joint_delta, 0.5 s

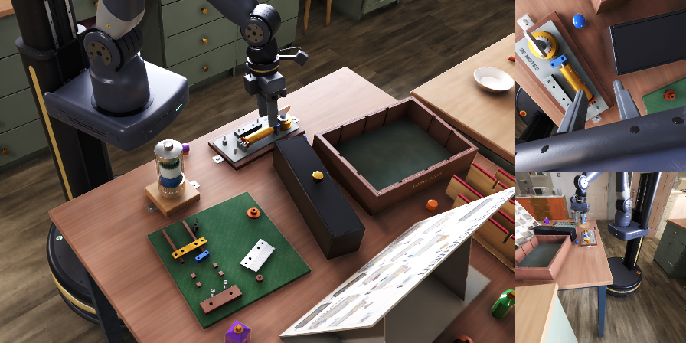R joints -7 22 99 -3 49 132, 474 39 965, 17 -3 -99, 82 -55 15, 38. Torso joints 482. Base. Camera 885 -810 1745, -31 62 -72, 87 50 5

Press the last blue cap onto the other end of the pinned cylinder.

R605461557479357581500 B500500500
